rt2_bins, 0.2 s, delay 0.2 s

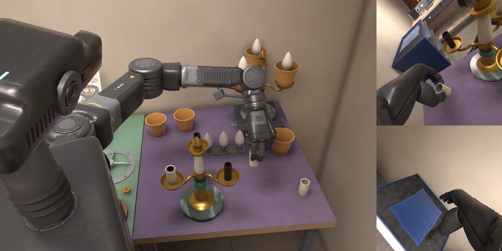R 340 -518 510, 0 0 -100, 100 0 0, 96, tips 15 -12 123, 21 106 124, 4 106 125, -13 107 122, -28 104 102. L 476 270 148, 0 0 -100, 25 97 0, 21, tips 15 -29 124, 24 -64 125, 7 -65 125, -10 -41 58, -21 -40 52. Base. Camera 91 -308 811, 24 74 -62, 93 -37 -8

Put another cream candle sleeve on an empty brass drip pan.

0 128 128 128 128 128 128 0 128 128 128 128 128 128 128 128 128 128 128 128 128 128 128 106 141 155 128 128 138 239 128 128 128 128 128 128 128 128 128 128 128 128 128 128 128 128 128 128
